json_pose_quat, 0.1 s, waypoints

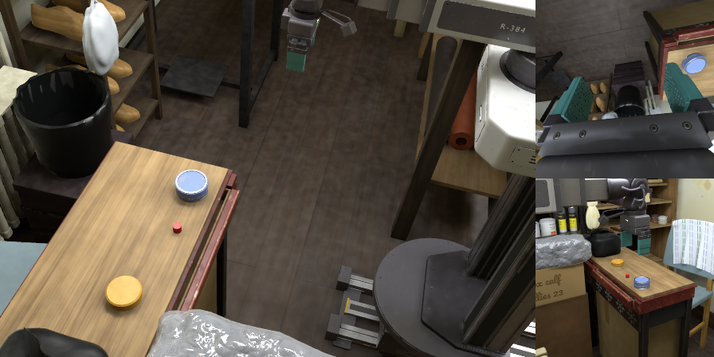R 543 1 1020, 0 0 -100, 0 100 0, 94. Base. Camera 378 1075 1796, 13 -66 -74, -96 -26 6
{"arm": {"position": [0.543, 0.001, 1.020], "rotation": [0.001, 0.000, 1.000, 0.000], "gripper": 0.094}, "base": [0.000, 0.000, 0.000]}

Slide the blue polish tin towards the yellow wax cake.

{"arm": {"position": [0.583, 0.043, 1.020], "rotation": [0.046, 0.234, 0.970, 0.047]}}
